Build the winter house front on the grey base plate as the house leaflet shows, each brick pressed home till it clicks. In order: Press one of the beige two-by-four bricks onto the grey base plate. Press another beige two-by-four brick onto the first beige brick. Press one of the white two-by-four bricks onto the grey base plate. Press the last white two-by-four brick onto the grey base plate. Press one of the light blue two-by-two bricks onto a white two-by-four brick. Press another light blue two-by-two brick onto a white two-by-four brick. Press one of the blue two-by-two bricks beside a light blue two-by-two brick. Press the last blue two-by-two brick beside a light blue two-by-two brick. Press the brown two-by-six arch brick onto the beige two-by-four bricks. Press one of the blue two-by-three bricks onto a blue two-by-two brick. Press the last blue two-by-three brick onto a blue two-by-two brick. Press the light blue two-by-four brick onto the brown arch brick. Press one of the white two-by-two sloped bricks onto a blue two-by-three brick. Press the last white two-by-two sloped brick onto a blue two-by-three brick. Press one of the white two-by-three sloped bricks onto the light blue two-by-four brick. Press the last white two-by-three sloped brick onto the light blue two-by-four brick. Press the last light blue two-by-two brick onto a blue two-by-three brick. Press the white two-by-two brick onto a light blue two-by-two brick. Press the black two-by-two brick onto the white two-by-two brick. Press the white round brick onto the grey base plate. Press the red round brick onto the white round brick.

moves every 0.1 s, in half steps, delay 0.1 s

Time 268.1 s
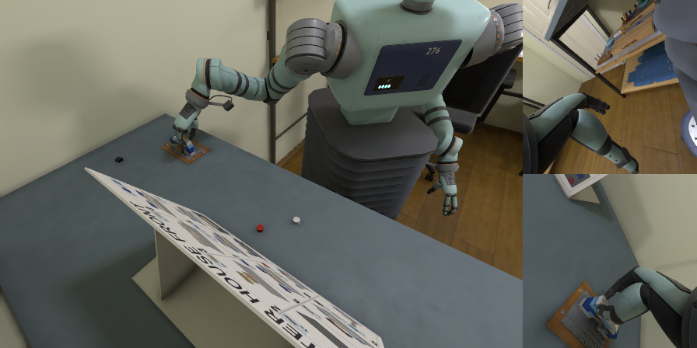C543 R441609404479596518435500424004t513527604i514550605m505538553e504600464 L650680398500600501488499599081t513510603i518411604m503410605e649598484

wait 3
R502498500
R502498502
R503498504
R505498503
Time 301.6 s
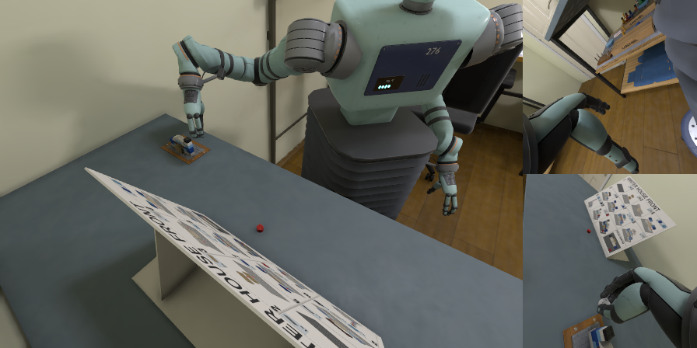C543 R452599401500600500490500401008t512528604i519548605m505550605e496586471 L650680398500600501488499599081t513510603i518411604m503410605e649598484

R473496528500566500500e531506508
R473498528500564500500e527504508
R473498528500564502500e521502505
R473496528500566502500e515498506
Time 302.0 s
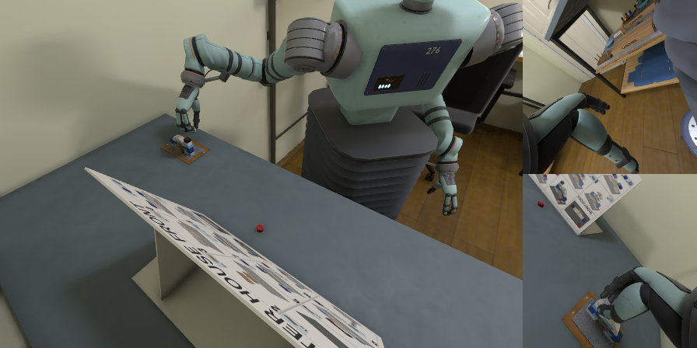C543 R446599407500600499443500418008t512528604i519548605m505550605e503588473 L650680398500600501488499599081t513510603i518411604m503410605e649598484

R472496528500566500500e507494507
R472498528500564500500e499492504
R472498530502566500500e490490503
R470500530502566500500e482486502
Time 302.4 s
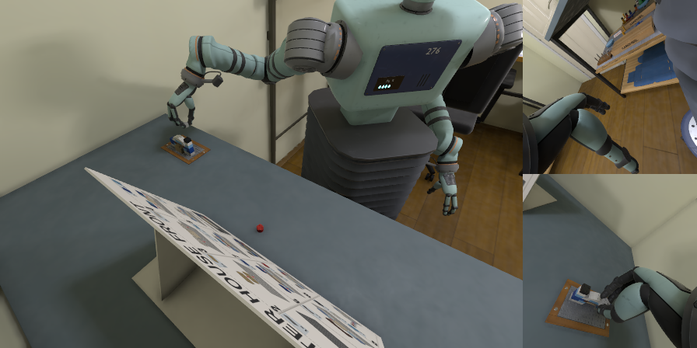C543 R439599414500600499410500455008t512528604i519548605m505550605e504586474 L650680398500600501488499599081t513510603i518411604m503410605e649598484

R470506530500564502500e482490498
R473514528500562502500e481494496
R479522523500558500500e479500491
R484528516500554500500e478506487
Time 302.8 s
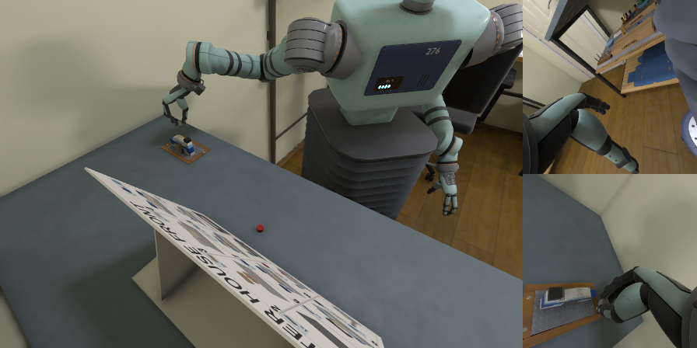C543 R432602420500600500400500503008t512528604i519548605m505550605e500584474 L650680398500600501488499599081t513510603i518411604m503410605e649598484

R489534510500546500500e482512484
R493536507500538500500e486514484
R495538505500524500500e498522484
R496538503502512500500
